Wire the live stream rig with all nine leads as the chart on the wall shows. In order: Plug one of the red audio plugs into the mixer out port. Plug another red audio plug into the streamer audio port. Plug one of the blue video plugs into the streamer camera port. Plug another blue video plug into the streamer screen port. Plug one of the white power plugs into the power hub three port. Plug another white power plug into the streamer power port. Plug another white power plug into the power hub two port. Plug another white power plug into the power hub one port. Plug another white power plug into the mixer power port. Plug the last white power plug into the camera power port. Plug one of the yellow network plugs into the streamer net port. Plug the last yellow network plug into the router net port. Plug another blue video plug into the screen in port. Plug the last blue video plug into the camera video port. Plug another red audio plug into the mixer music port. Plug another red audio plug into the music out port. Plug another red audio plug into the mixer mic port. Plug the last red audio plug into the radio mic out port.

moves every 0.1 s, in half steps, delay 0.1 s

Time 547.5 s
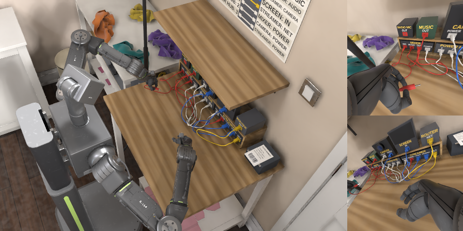C551 R514815468439547563579541546018t512524605i520555605m505554606r492534556l482533550e503801357 L487820550536587467479473406001t512472590i516453591m505463553r492464547l482465543e397764571

L522490521494450502500e551476491
L522492521494450502500e554470488
L522490521496450502500t502493497i501506497e554458483
L522490521496450502500t502492496i501507496e554454479
L523490523496450502500t502491496i501508496e553454477
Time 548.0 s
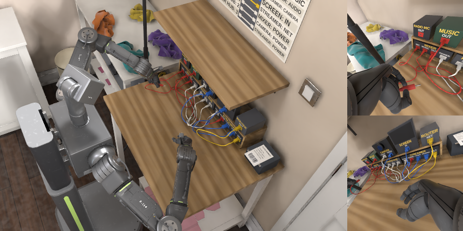C551 R514815468439547563579541546018t512524605i520555605m505554606r492534556l482533550e503801357 L492819555544587477512469406001t513472590i516454591m505463553r492464547l482465543e407758569

L521490524494450501500t502492496i501507496e552458475
L519490529494452501500t502491496e545470478
L515490539496456500500t502490495i502509495
L507492560498466501500t502489494i502510494
L499494583498476501500
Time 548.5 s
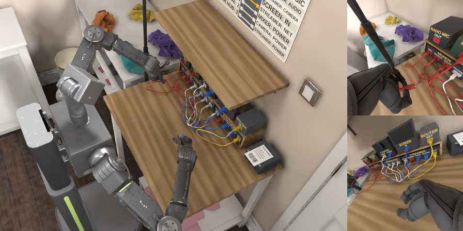C551 R514815468439547563579541546018t512524605i520555605m505554606r492534556l482533550e503801357 L496817562549587488540466415001t513472590i517454591m505463553r492464547l482465543e414752565

L497498604t502490495i501508495
L504498614t501494497i501505497l500499499
L527500608t501492496i501506496e520516500
L555500596i500507496e550514489
L574504579t502490495i501508495e574518481
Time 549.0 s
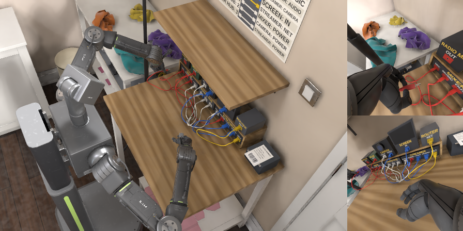C551 R513815468439547563579541546018t512524605i520555605m505554606r492534556l482533550e503801357 L499817582549587490545465418001t513471590i517454591m505463553r492464547l482465542e415755566

L583506564t502489495i501509495e587522473
L578510549t502489494
L567512539t502489494i499510495
L551510528503500497500t503489494i498509495
L537510519
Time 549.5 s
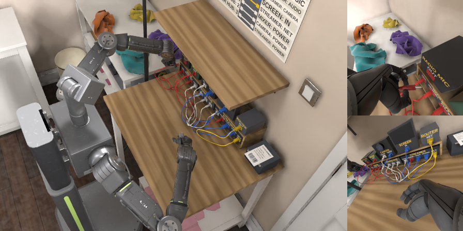C551 R514815468439547563579541546018t512524605i520555605m505554606r492534556l482533550e503801357 L514819593549587490545465418000t511471590i520455591m505463553r492464547l482465542e430760561

hold
L511502504
Lt504492496i496505498
Lt504495497i496503499
hold
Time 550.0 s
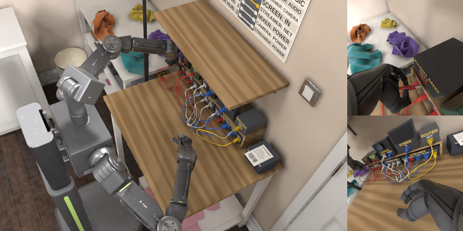C551 R514815468439547563579541546018t512524605i520555605m505554606r492534556l482533550e503801357 L517820594549586491545466418001t513471590i516454592m505463553r492464547l482465542e433762560

Lt503494497
Li501505497
hold
hold
hold
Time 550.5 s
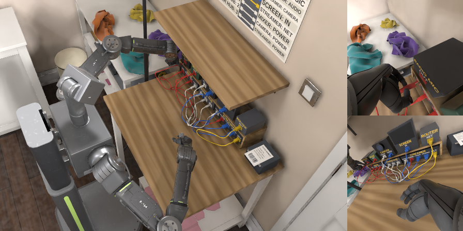C551 R514815468439547563579541546018t512524605i520555605m505554606r492534556l482533550e503801357 L517820594549586491545466418001t515471590i516453592m505463553r492464547l482465542e433762560

hold
L498498501501496497500i501506496
L501498502504490494500i501507496
L502496504505488491500t500494497
L503496503505486491500
L502498504
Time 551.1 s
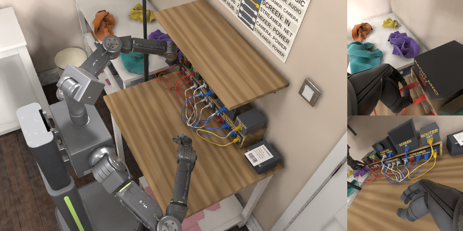C551 R514815468439547563579541546018t512524605i520555605m505554606r492534556l482533550e503801357 L517820595553585495548466419001t514471590i516453592m505463553r492464547l482465542e433762560

L503498503503494497500
L503500503
L505498502
L506498504
hold
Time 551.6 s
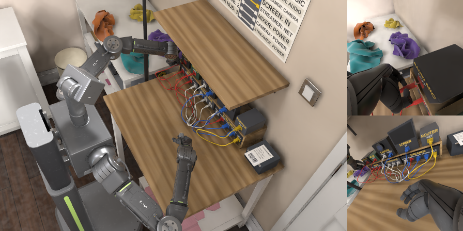C551 R514815468439547563579541546018t512524605i520555605m505554606r492534556l482533550e503801357 L519820596554584498550466420001t514471590i516453592m505463553r492464547l482465542e434762559

hold
L501498502
hold
hold
hold
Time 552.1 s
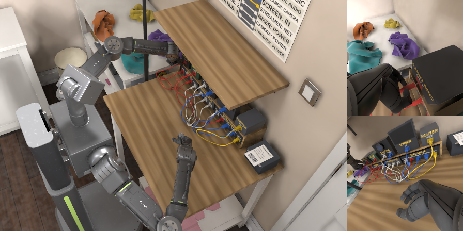C551 R514815468439547563579541546018t512524605i520555605m505554606r492534556l482533550e503801357 L519820596554584498550466420001t514471590i516453592m505463553r492464547l482465542e435763559

hold
Lt501491496i502510494l500501501
L500496500t502486493i503514490
L503494501
L507494501i503515490
L510496502t502483491i503517488l500499500
L512498503t503481489i504519485
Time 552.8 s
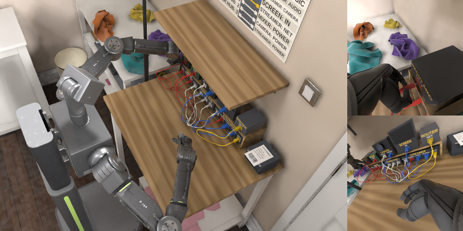C551 R513815468439547563579541546018t512524605i520555605m505554606r492534556l482533550e503801357 L520819597554584498550466420000t513471590i516453592m505463553r492464547l481465543e436763559

L512498503t504479487i505521483
L512498503t504477485i505523480
L513498505t505477484i506523479
L514498507i506523478
L513500505
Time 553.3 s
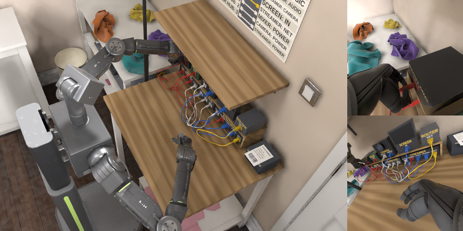C551 R513815468439547563579541546018t512524605i520555605m505554606r492534556l482533550e503801357 L521819597554584498550466420000t512470590i515453592m505463553r492464547l481465543e438764557

hold
hold
hold
hold
hold
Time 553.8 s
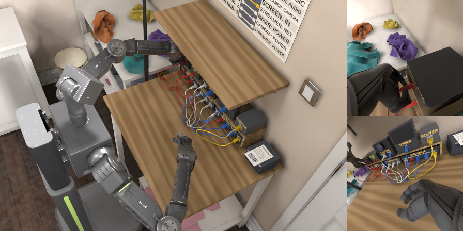C551 R514815468439547563579541546018t512524605i520555605m505554606r492534556l482533550e503801357 L523819598554584498550466420000t511470590i515453592m505463553r492464547l481465543e439765557

L499498498t506479486i506523480
L498498496t505483490i505519484r500500499
L496498495t504488493i503516488l500500499
Lt504490495i503513490
L496496495t503492497i503512492
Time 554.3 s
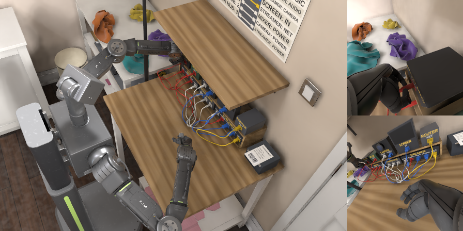C551 R514815468439547563579541546018t512524605i520555605m505554606r492534556l482533550e503801357 L522819598554584498550466420000t513470590i516453592m505463553r492464547l481464543e438764557

L496496495t502493497i502510493l501500500
L496496495t501494498
Li502509494
Lt501495498
Li502508495
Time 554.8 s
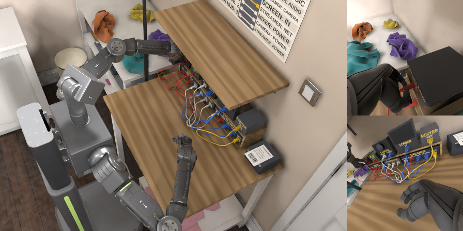C551 R514815468439547563579541546018t512524605i520555605m505554606r492534556l482533550e503801357 L522819598554584498550466420001t514471591i515453592m505463553r492464546l482464542e438764557

hold
Lt500495498
Lt500497499i500506496
Lt500499500i500502499
Lt500501500i500499500
Lt500501500i500499500
Lt500502500i500498500
Lt500503500
Lt500506500i500493499m500500501r500501501l500501501
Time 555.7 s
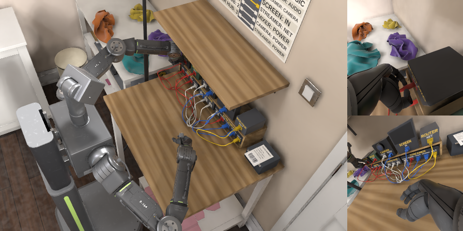C551 R514815468439547563579541546018t512524605i520555605m505554606r492534556l482533550e503801357 L522819597554584498550466420004t514473591i516450593m505463553r492464546l482464542e438764557

Lt500504500i499493499m500501505r500501503l501503502
Lt500502500i498495499m500500505r500502506l500501503
Li498499500m500500505l501502504
Li499501500m500500505l500500505
L493494499r500500502
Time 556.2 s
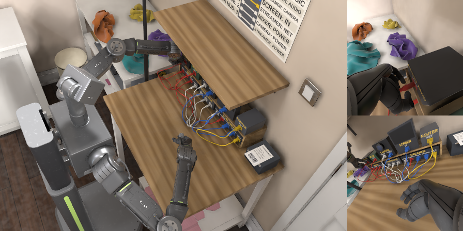C551 R514815468439547563579541546018t512524605i520555605m505554606r492534556l482533550e503801357 L522819597554584498550466420011t514477591i514444592m505463558r492466552l482467546e438764557

L488486498m500500503r500500502
L474472496l500500501
L459460492r500500502l500500501e460466518
L440452482e439454524
L424450472e421450528
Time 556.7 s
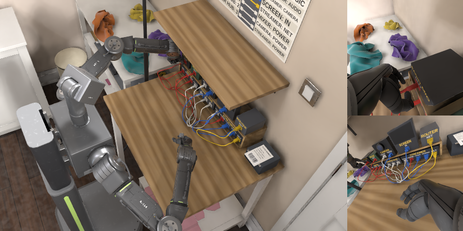C551 R514815468439547563579541546018t512524605i520555605m505554606r492534556l482533550e503801357 L518815597554584498550466420011t514477591i514444592m505463562r492466555l482467550e432759560

L413460459e411458530
L408472455e408470529
L421484458e423482523
L440492467e441488515
L463498479498500501500
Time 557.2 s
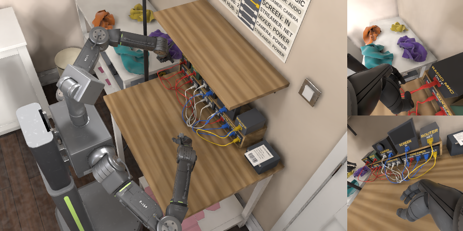C551 R514815468439547563579541546018t512524605i520555605m505554606r492534556l482533550e503801357 L503808589555584498550466420011t514477591i514444592m505463562r492466555l482467550e415753565

hold
hold
hold
hold
Rt500498500i500502500m500503500 L494498492499504498500t500503500i500497500
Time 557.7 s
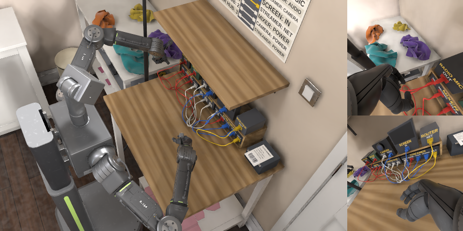C551 R514815468439547563579541546018t512524605i520555605m505554606r492534556l482533550e503801357 L500808588554584498550466420011t514477591i514444592m505463562r492466555l482467550e413752566

Rt500492500i500508500m500508500 L493500483500510496500t499508500i499492499
Rt500487500i500513500m500513500 L488502468501520493500t498512500i498487499
Rt500483500i500517500m500516500 L486506454502530490500t499516506i499484506
Rt500482500i500518500m500518500 L481508441503536486500t500516511i499483513
Rt500482499i500518500m500518499 L479508433502542484500t500516512i500485512
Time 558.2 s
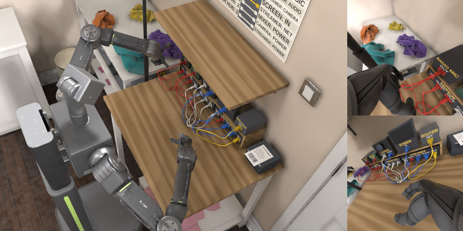C551 R514815468439547563579541546055t512506605i520573605m505573606r492534556l482533550e503801357 L498809581558581491537465414038t513494597i512425599m505463562r492466555l482467550e407754567

Rt500483498i500515499m500517499 L477508427501544482500t500515507i500489506
Ri500509499 L478508424499546483500t500511501i501492500
Ri500504499 L478508424498548481500t500506499e438536514
L478508424496548482500e442540512
L478508424496548482500e443536509
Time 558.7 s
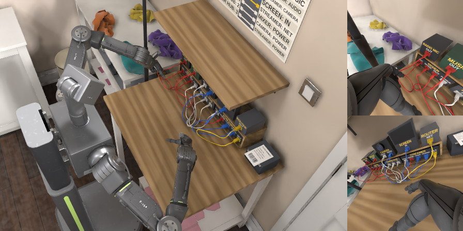C551 R514815468439547563579541546081t512489603i520588605m505589605r492534556l482533550e503801357 L495811566562574473505462407059t513510603i513414605m505463562r492466555l482467550e395759570

L477510427495548483500
L479508426495546483500
L480508428493546483500
L480508428493546483500
L479508431491546484500
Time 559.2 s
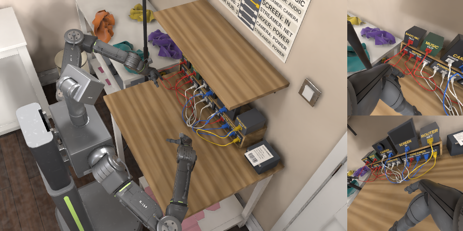C551 R514815468439547563579541546081t512489603i520587605m505590605r492534556l482533550e503801357 L491812552558566452472461412059t513510603i513414605m505463562r492466555l482467550e386765571

L479508431491544484500
L479510433489544485500
L480510430490544487500
L481510432488546488500
L480510430488546488500
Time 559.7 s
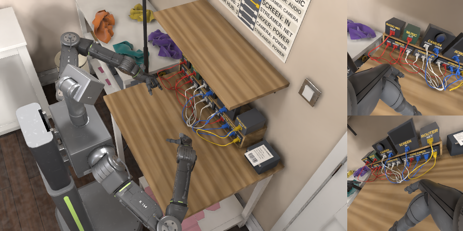C551 R514815468439547563579541546081t512489603i520587605m505590605r492534556l482533550e503801357 L487814537546558433444460427059t513510603i513414605m505463562r492466555l482467550e381769571

L481508432486544489500
L482508434487542490500e507502501
L484506439487538490500
L487504451490532491500
L491504465493524494500
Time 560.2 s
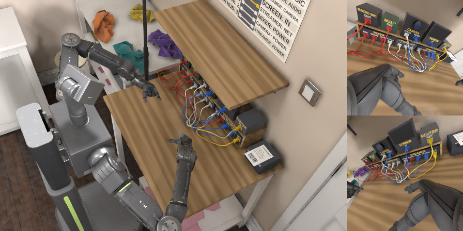C551 R514815468439547563579541546081t512489603i520587605m505590605r492534556l482533550e503801357 L483816525529549418424459449059t513510603i513414605m505463562r492466555l482467550e382770571

L495502478
hold
hold
hold
L497498499
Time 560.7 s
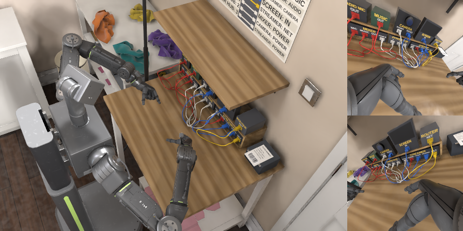C551 R514815468439547563579541546081t512489603i520587605m505590605r492534556l482533550e503801357 L482816522524547415421459454059t513510603i513414605m505463562r492466555l482467550e383771571

hold
hold
hold
hold
hold
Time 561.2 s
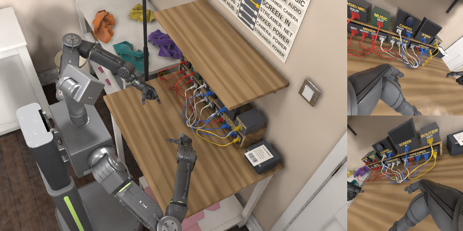C551 R514815468439547563579541546081t512489603i520587605m505590605r492534556l482533550e503801357 L482816522524547415421459454060t513510603i513414605m505463562r492466555l482467550e383771571

hold
hold
hold
hold
hold
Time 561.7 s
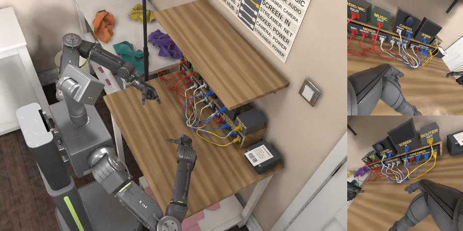C551 R514815468439547563579541546081t512489603i520587605m505590605r492534556l482533550e503801357 L482816522524547415421459454060t513510603i513413605m505463562r492466555l482467550e383771571

done
